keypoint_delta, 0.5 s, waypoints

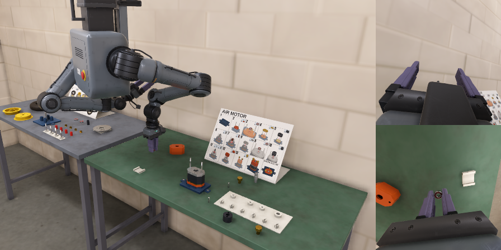R -170 700 1510, 0 100 1, -63 1 -78, 21. L -223 394 1771, 73 -51 45, 52 0 -85, 94. Base. Camera 1640, 1 35 94, 100 -2 0

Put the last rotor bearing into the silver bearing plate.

R625416374487500483513499515 L500500500500500500500500500 B500500500
